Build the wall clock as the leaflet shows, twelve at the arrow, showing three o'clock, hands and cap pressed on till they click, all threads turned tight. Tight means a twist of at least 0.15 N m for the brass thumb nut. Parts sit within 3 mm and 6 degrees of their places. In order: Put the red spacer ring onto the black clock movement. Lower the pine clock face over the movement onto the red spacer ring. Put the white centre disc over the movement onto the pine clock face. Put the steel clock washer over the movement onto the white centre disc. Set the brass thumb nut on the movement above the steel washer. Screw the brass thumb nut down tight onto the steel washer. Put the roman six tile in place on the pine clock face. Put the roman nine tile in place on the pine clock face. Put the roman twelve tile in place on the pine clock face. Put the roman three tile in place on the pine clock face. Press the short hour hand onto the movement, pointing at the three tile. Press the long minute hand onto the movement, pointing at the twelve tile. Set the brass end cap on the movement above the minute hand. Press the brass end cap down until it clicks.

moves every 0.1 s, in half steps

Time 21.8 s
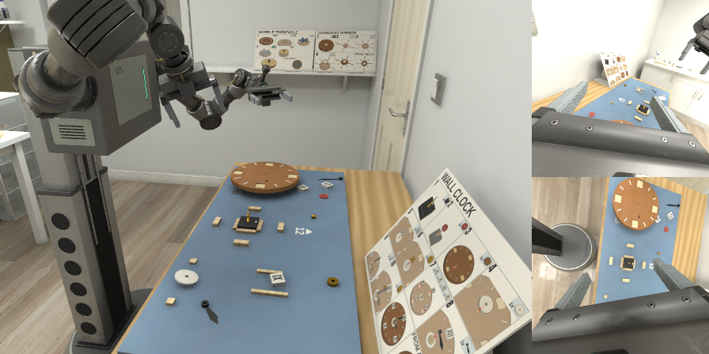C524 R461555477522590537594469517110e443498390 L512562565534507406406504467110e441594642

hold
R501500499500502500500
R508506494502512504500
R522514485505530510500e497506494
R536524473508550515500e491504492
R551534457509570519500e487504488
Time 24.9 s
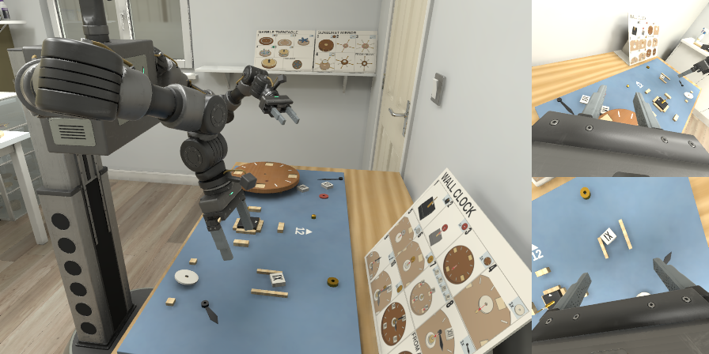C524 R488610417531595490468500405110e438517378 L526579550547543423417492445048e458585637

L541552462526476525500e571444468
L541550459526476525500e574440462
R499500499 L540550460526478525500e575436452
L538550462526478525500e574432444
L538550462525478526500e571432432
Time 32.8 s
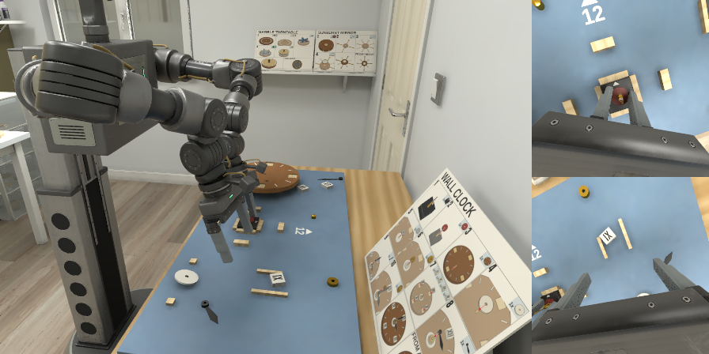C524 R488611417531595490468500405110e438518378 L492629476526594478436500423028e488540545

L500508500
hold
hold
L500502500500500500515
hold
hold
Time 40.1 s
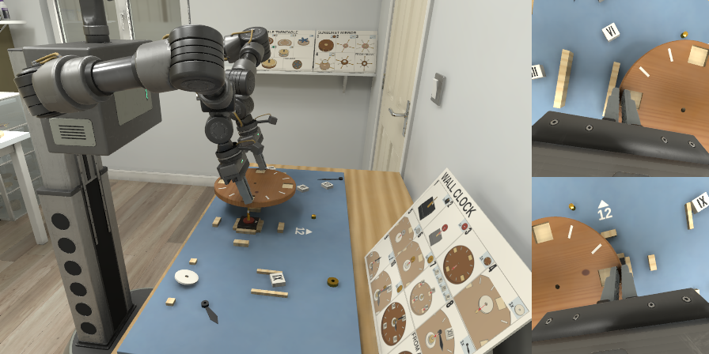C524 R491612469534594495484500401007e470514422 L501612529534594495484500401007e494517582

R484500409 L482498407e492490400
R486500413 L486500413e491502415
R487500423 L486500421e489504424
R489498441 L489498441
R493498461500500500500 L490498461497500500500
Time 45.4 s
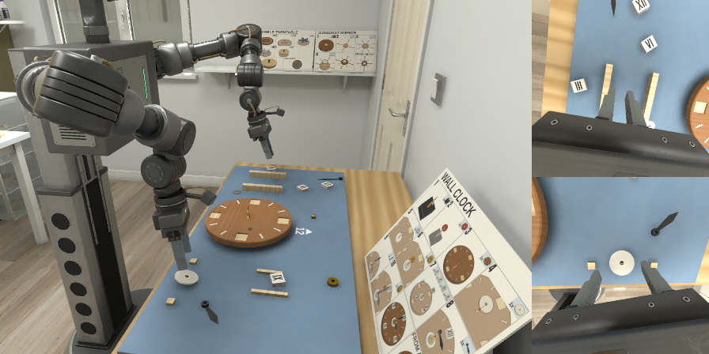C524 R457623419514598487509486401070e438522378 L508612558532595493479500402019e487516615

R500502500
hold
hold
hold
R503502497504498504500
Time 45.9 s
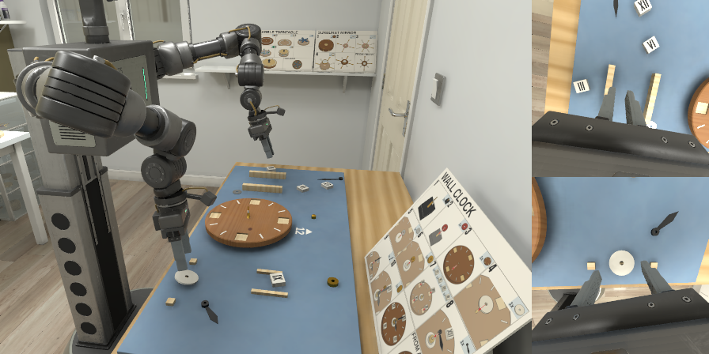C524 R457623419514598487509486401070e439522378 L508611558532595494479500402019e487515616

R507506493509498508500e468516473
R508520491510498507500e466532471 L500500500
R504534493e484540485
R504540496
R504534498500500500500
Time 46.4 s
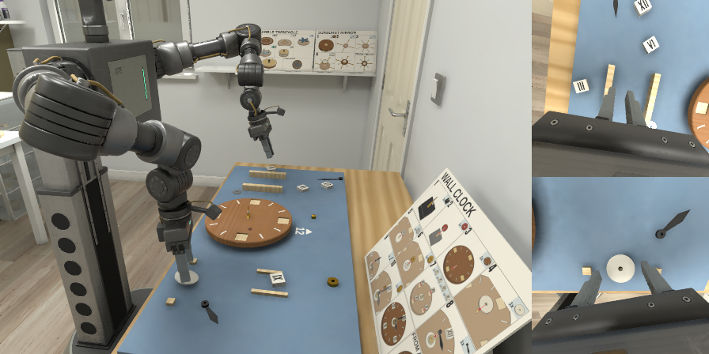C524 R458629418510599492511491401070e434528374 L508611558532595494479500402019e487516616

R504526498
R501520499e500522497
R500512500e498520496
Re499508499
R500500500
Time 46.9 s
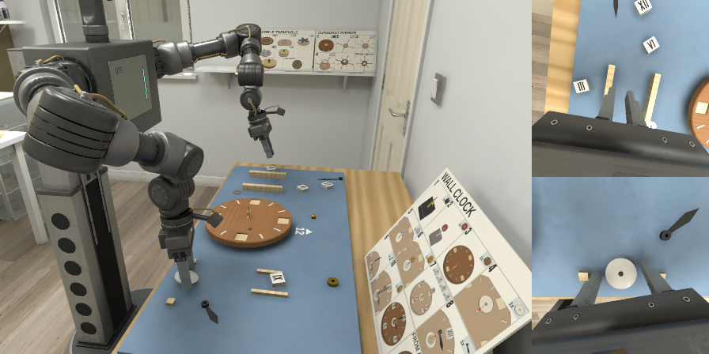C524 R459633418510599492511491401070e434533374 L508611558532595494479500402019e487515616

R500498500500500500460
R500500500500500500460
R500500500500500500460
R500500500500500500460
R500500500500500500490
R500500500500500500490
R500500500500500500490
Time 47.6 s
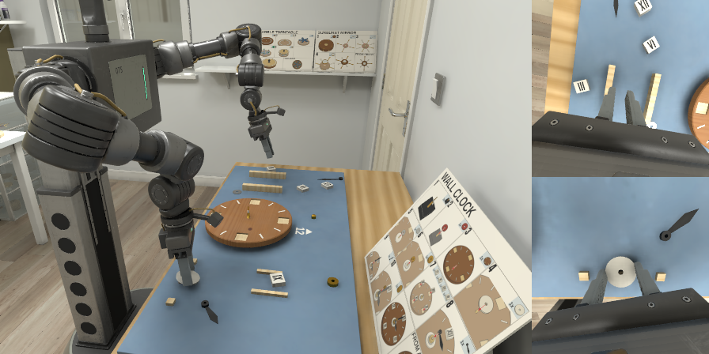C524 R459633418510599492511491401049e434533374 L508611559532595494479500402019e487515616

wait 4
R501484501
R504468507
R517460532501500496500
R531462561504500493500
R546468586504500490500
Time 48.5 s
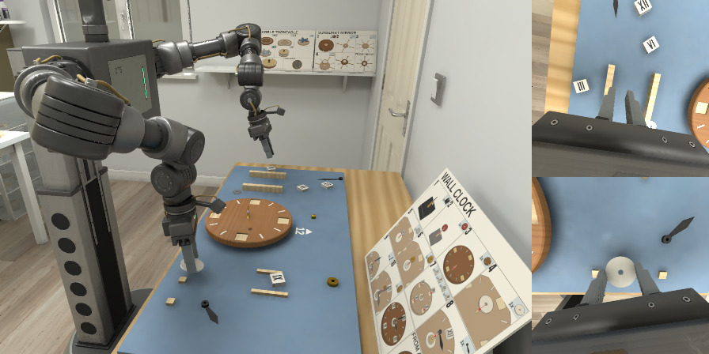C524 R461627421512599493511492401049e438529377 L508611558532595494479500402019e487515616

R556472598505500488500
R558476605505500488500e584478583
R559476607507500487500
R556476604507498487500
R558476605507498487500
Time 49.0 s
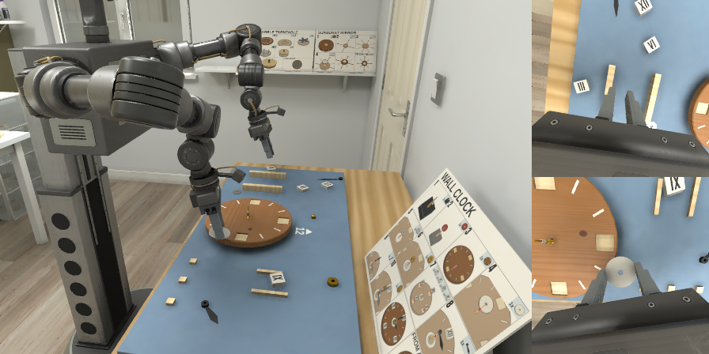C524 R476620448522597498510495401049e457524396 L508611559532595494479500402019e487515616

R556476604507500487500
R556476604507500487500
R552478597507500487500e541484588
R544482585505500488500e532486574
R532496557
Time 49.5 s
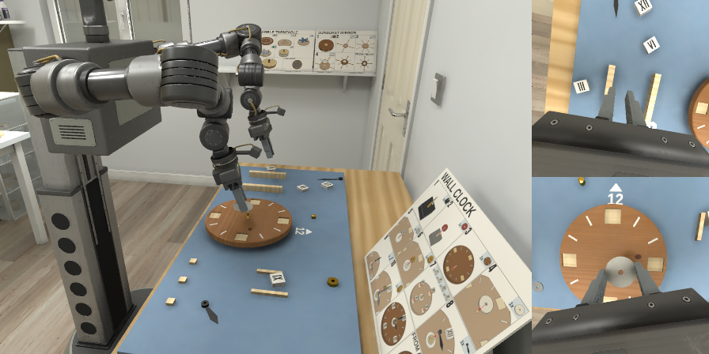C524 R489615473532595502510499401049e469521417 L508611559532595494479500402019e487515616

R518508530501500496500
R506512511
hold
hold
hold
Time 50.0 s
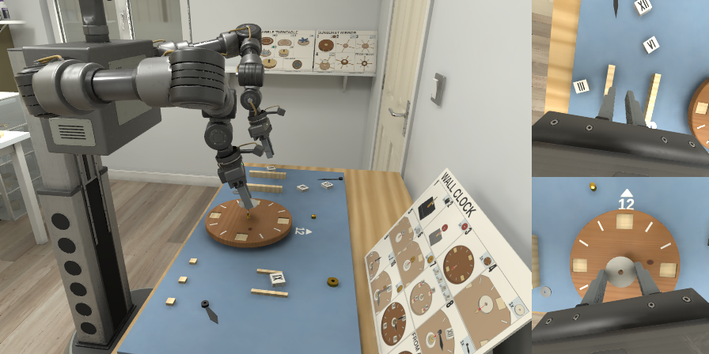C524 R491616477534594503510500400049e471523421 L508611558532595494479500402019e487515616

R501510499
R501520499
R500530497
R499532499
R500528500
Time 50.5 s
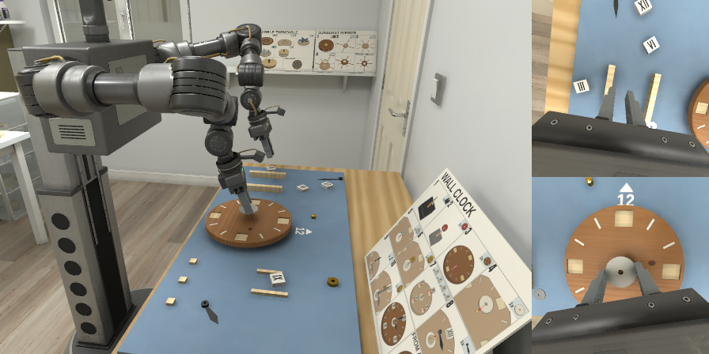C524 R491620476534594503510499400049e471527421 L508611559532595494479500402019e487515616

R499520501501500499500
hold
hold
hold
R500508500
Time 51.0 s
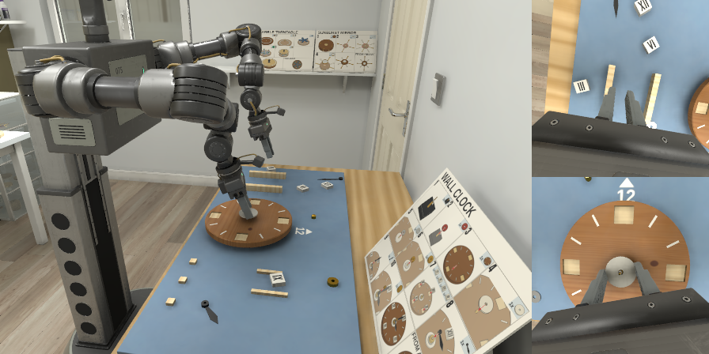C524 R491624476534594503510500400049e471530421 L508611559532595494479500402019e487515616

R500516500
R500518500
R500512500
R500506500
hold
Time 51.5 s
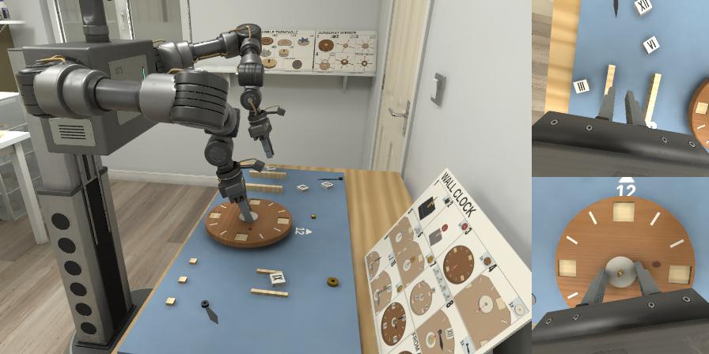C524 R491627476534594503510500401049e471532421 L508611559532595494479500402019e487515616

hold
R500500500500500500516
hold
hold
hold
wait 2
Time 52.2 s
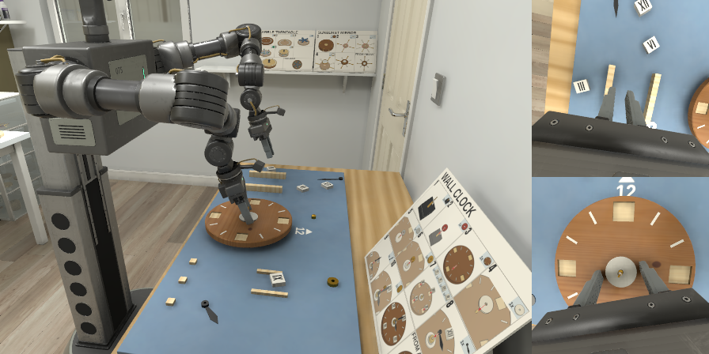C524 R491627476534594503510500400065e471532421 L508611559532595494479500402019e487515616

R500484500 L488504492499496501529
R504472493500500500477 L477510481500488503500
R520468472500502500500 L461518466500478506500
R538478448500506500500 L447522454502472507500e526500410
R557490424500510500500 L437526444500466508500
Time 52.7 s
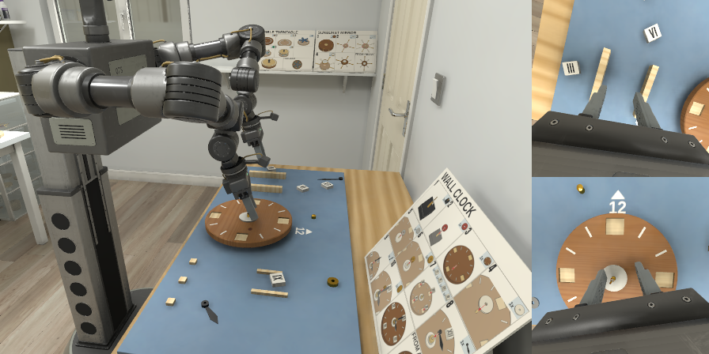C524 R495622472534594503508500400051e469528416 L501615553529596497492499400048e491516606

R566500411501512501500 L431530442502464510500
R569504408500512500500e470502442 L431532442500462508500
R569504411500510500500e474498454 L433530443499464510500
R569504411500510500500 L436528446497464509500
R569504408500512500500 L440526453497468509500
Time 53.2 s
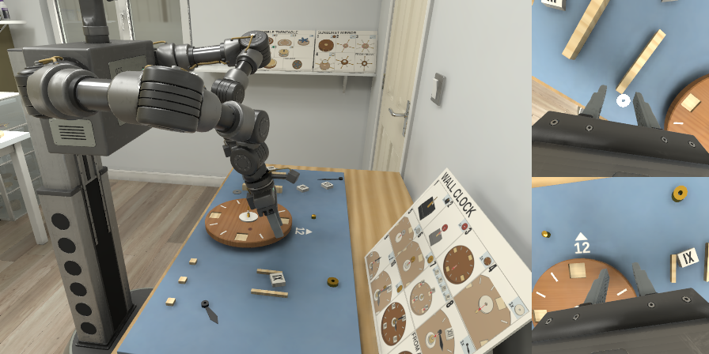C524 R513622448534594500498500400042e462528403 L483623538521598505526500403048e495521579

R569504408500512500500 L456520462499476507500
R569506408499512499500 L469514474499484504500
R569504411499512499500
R569504414500510497500 L494502497500496500500
R564502420501510499500
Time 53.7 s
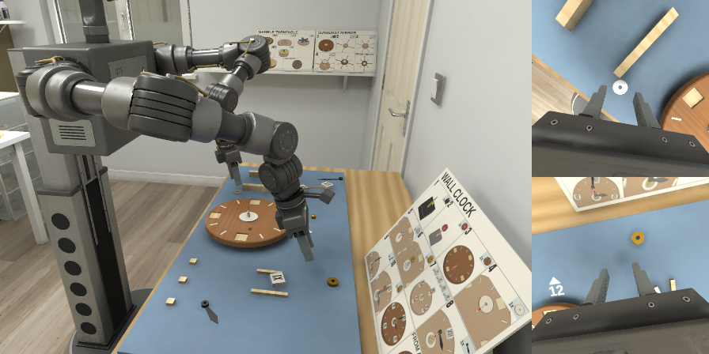C524 R530624425534594496488500401042e460531399 L478625533518598507536500407048e494524570

R553504429500510500500
R539502446
R527500468499504499500
R514498485
hold
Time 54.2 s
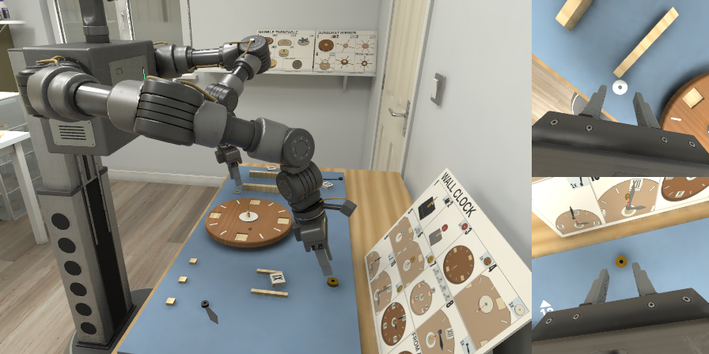C524 R538624415533594495484500401042e461533401 L478625533518598507536500407048e494524570

hold
hold
L501510501
L504522501500502500500
L506530503
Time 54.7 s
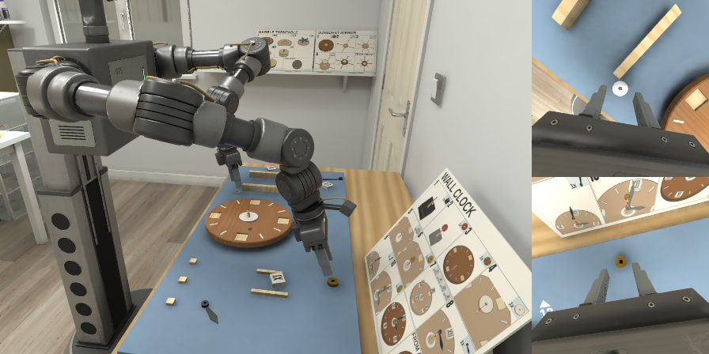C524 R538624415534594495484500401042e461533401 L478627533518598507535500406048e494526570

L507532501
L506530503
L504524501
L504520501
L503516500
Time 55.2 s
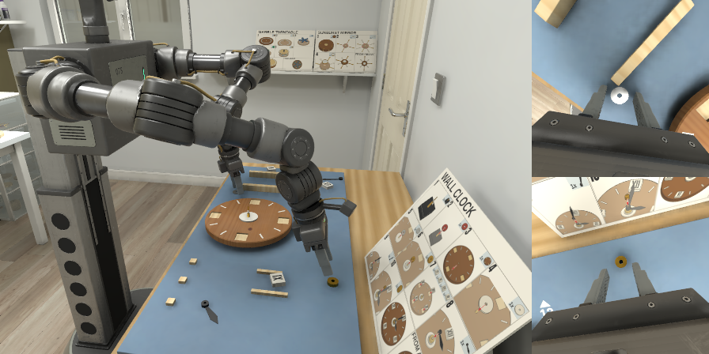C524 R538624415534594495484500401042e461533401 L480634534518598507535500406048e495532571

L501510501
hold
hold
L500502500500500500460
L500502500500500500460
L500502500500500500460
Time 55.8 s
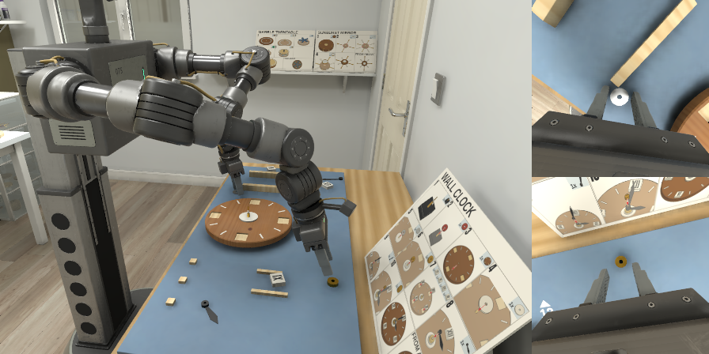C524 R538624415534594495484500401042e461533401 L480635534518598507535500406033e495533571

L500502500500500500467
hold
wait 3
L500488500e500484497
L500470497500502500500e498468496
L504448484500508500500e497452492
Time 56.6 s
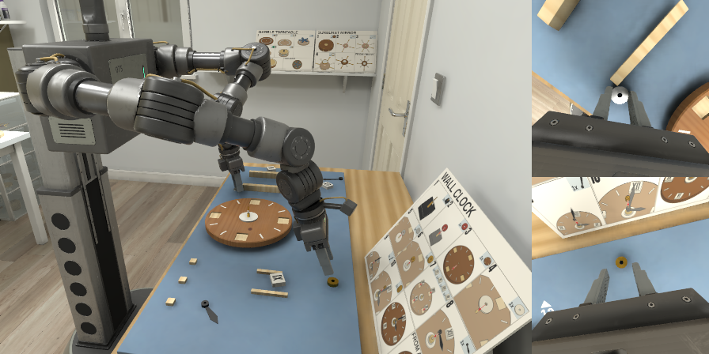C524 R538624415534594495484500401042e462533401 L480632533518598507534500406028e495530571

L505442469500516500500e495448487
L511446447500526500500
L512468434500534500500
L516480427500538500500
L517486426500538500500
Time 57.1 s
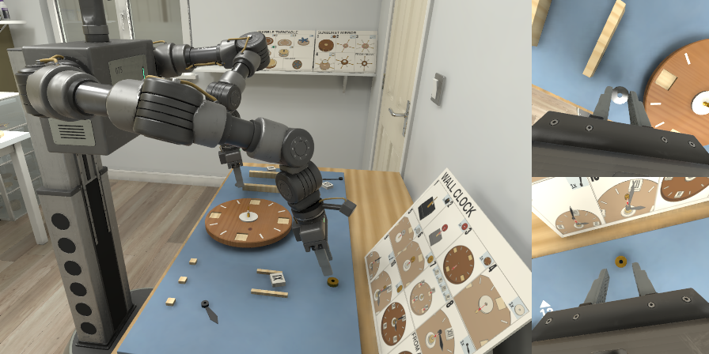C524 R538624415534594495484500401042e461533401 L482622521519598503512500401028e493521564

L516490427500538500500
L513492427499538499500
L514490426497538500500
L514490426499538501500
L514490426500538500500e484488455
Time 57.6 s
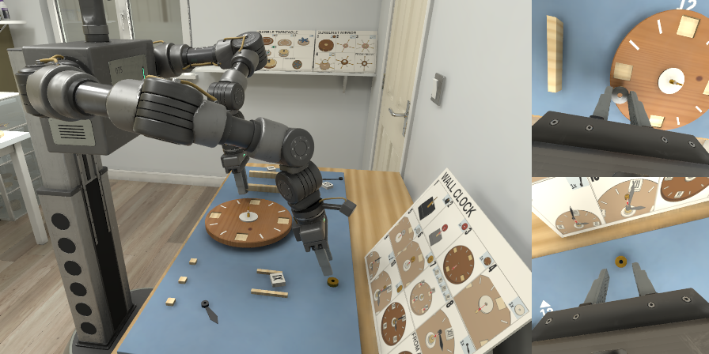C524 R538624415534594495484500401042e461533401 L487619501518598496477500403028e491521555

L514490426499540499500
L514490426499538499500
L514490426500538500500
L513490427500538500500
L513490433499536499500
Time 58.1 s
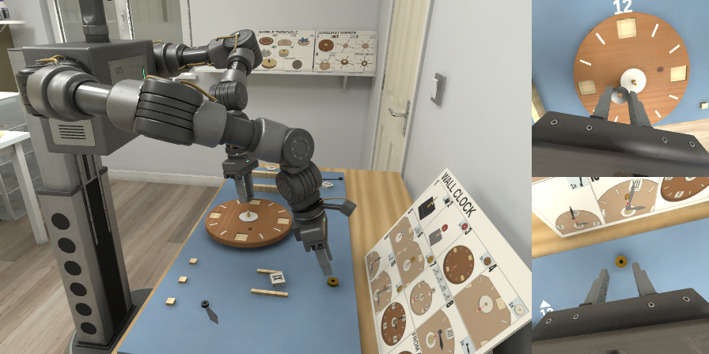C524 R538624415534594495484500401042e461533401 L490617482516598490446500416028e486519543

L511492447499528499500
L507496463499520499500
L504498481
L501498493500504500500
hold
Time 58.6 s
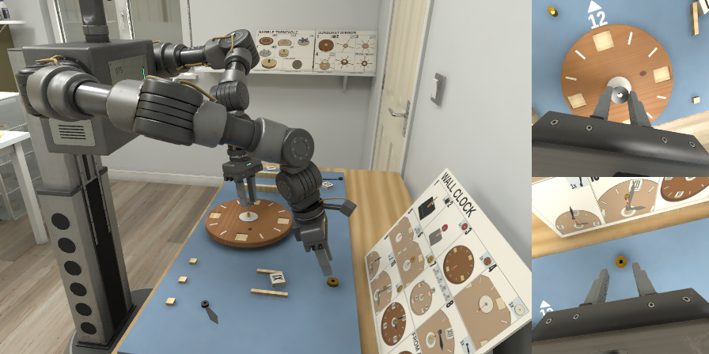C524 R538624415534594495484500401042e461533401 L491616476515598488437500423028e484519538

hold
L499500501
hold
hold
L500500503
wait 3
L500510500
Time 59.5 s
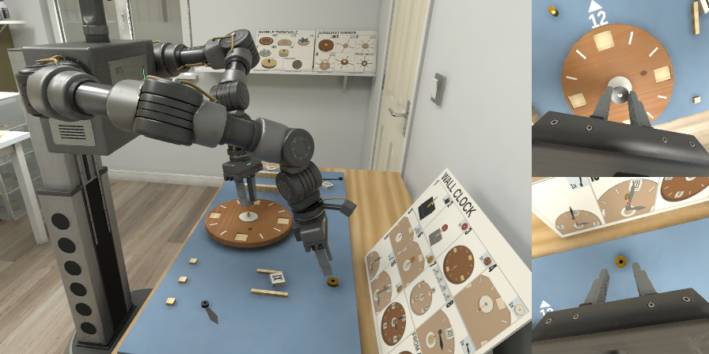C524 R538624415534594495484500401042e461533401 L491616476515598488437500423028e484519538

L499520499
L499532499
L500534500
L499528501
L499520501
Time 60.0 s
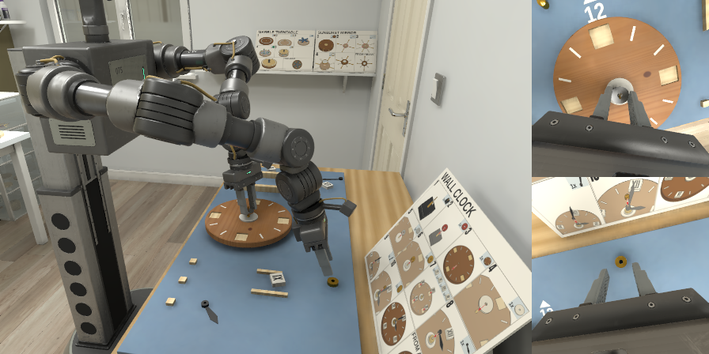C524 R538624415534594495484500401042e461533401 L491623476515598488437500423028e484524537

hold
L500504500
hold
hold
L500506500
L500510500
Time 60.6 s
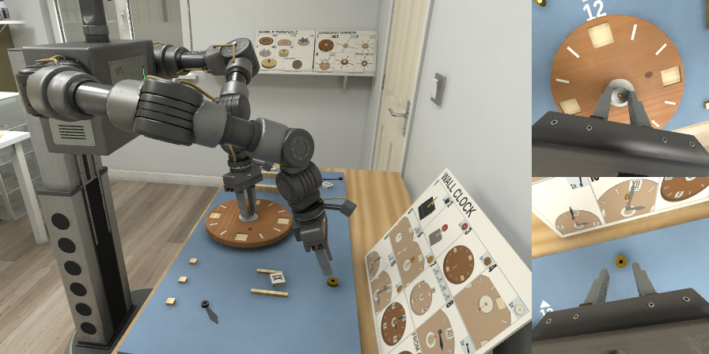C524 R538624415534594495484500401042e461533401 L491625476515598488437500423028e484525537

L499512501
L500508500
L500504500
hold
hold
L500500500499500501515
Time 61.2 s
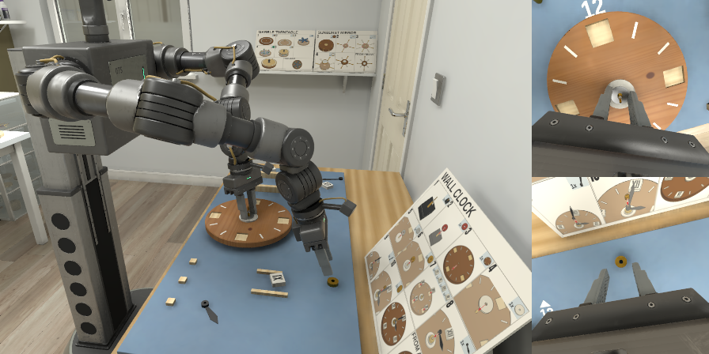C524 R538624415534594495484500401042e461533401 L491626476515598488437500423028e484527537

hold
hold
hold
hold
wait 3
R504510498 L499486501
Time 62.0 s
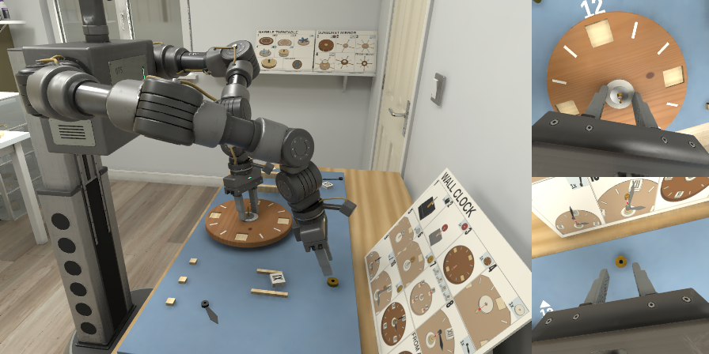C524 R538624415534594495484500401042e461533401 L491626476514598488437499423043e484527537

R507522498 L500470503500500500503
R510532498 L508450512499502499500
R513534498 L518440525499504499500
R513528498500502500500 L536452552498506496500
R508524500 L551476575498510496500
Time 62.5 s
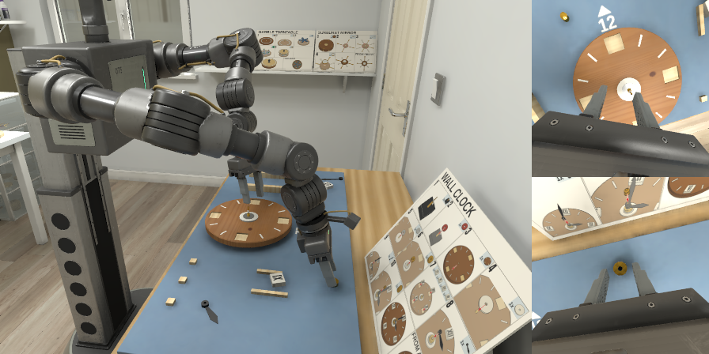C524 R540631414533594494483500401042e463538404 L496615483516598486434500425046e486518544

R507518501 L557500589496512496500
R506516500500500500460 L561508590496512496500
R504510498500500500460 L558514590496512496500
R501504499500500500460 L561514590496512496500
R500500500500500500464 L558514590496512496500
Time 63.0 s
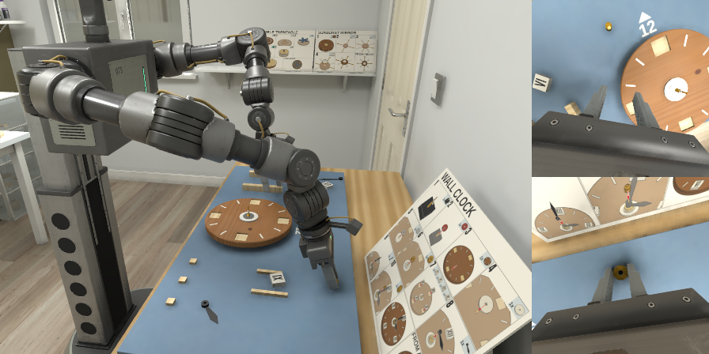C524 R542634414533594495483500401025e464541406 L511617505517597481427500432046e493518568

L560514588496510496500
L558516590496512496500
L560516591496512496500
L560514588494512495500
L557512586494510495500
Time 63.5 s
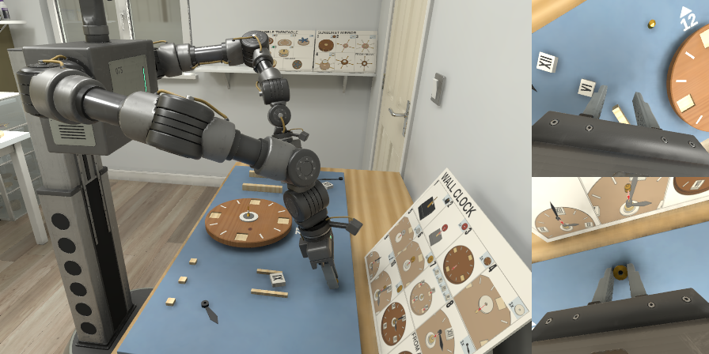C524 R542634414533594494483500401024e464541407 L526621527519595475420500440046e494521591

L552512579496510496500e491524574
L545510569497510497500e491524563
L533508550e493514540
L522504532499504499500
L509502514
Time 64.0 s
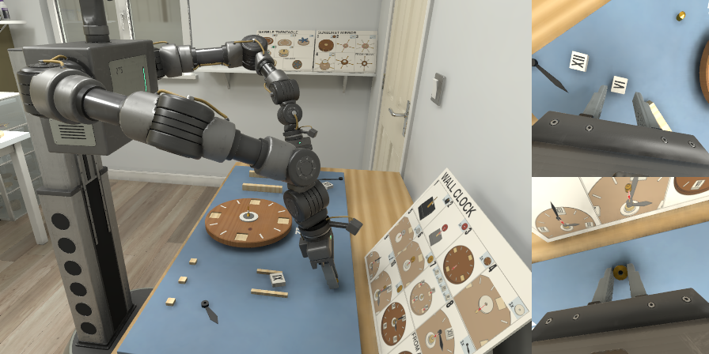C524 R542634415533594494483500401024e464541407 L534623540519594472417500445046e492525604

R499498499
L500500500
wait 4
L499498499
hold
hold
hold
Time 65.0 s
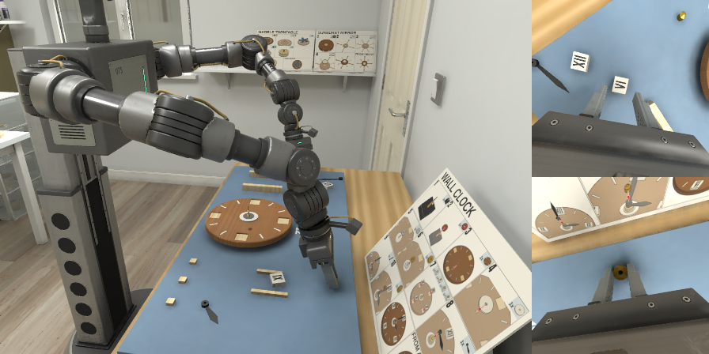C524 R541634414533594494483500401024e464541406 L534623540519594472417500445046e492525604

R499484501
R495468506500498500500
R477460528500496500500
R455464551500494500500e486460474
R438470576500490500500
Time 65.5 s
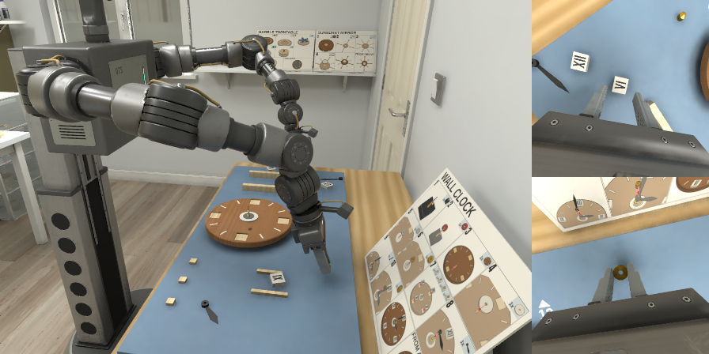C524 R536627421534594495486500401024e463535403 L534623540519594472417500445046e492525604

R428476586500490500500 L500500500
R424482593501488501500
R427482593501488501500
R427482590501488501500
R424482593500490500500
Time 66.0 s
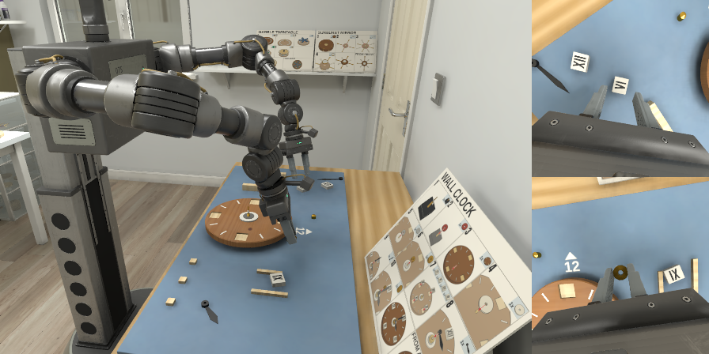C524 R518622444534594499496500400024e461530400 L535623540519594472417500445046e492525604

R424482593500490500500e518478530
R424482593499488501500e523476540
R425482592500488503500
R428482589500488503500
R432484585501490501500
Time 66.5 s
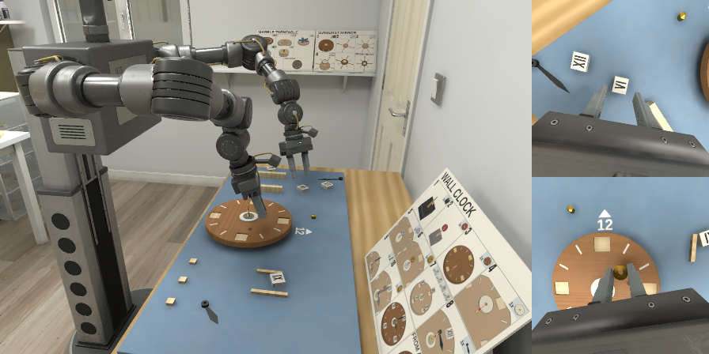C524 R500618466534594502506500400024e466526410 L535623540519594472417500445046e492525604

R439486574500492500500
R455488554500494500500
R470492535
R486496517
R495500506
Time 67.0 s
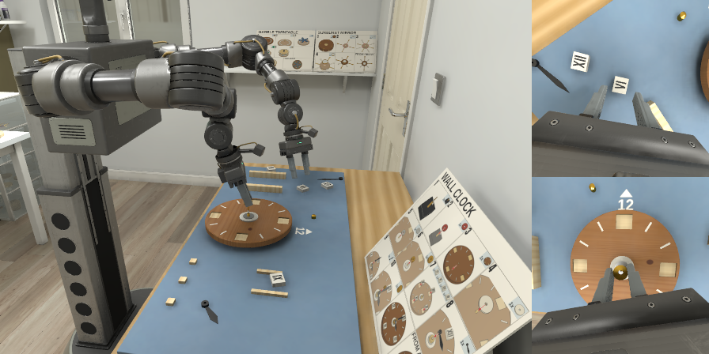C524 R491616477534594503509500400024e470524420 L535623540519594472417500445046e492525604

R500500500500498500500
hold
hold
hold
R500508500
R500516500
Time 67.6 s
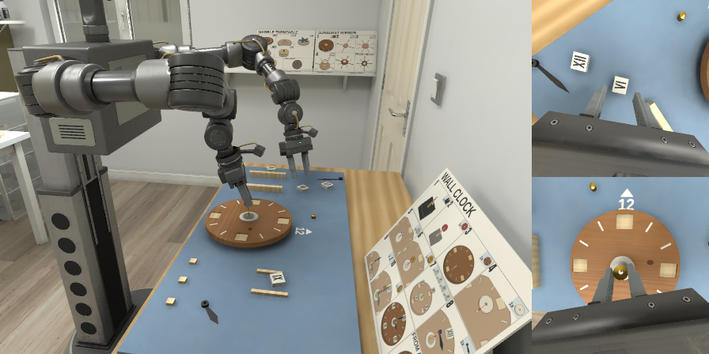C524 R491617477534594503510500400024e470524420 L535623540519594472417500445046e492525604

R500526500
R500532500
R500528500
R497522500
R500514500
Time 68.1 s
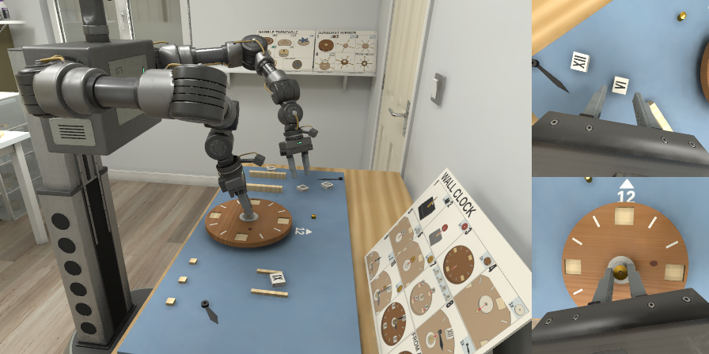C524 R491623477534594503510500400024e471530420 L535623540519594472417500445046e492525604

R500512500
R500508500
hold
hold
hold
R500500500500500503510
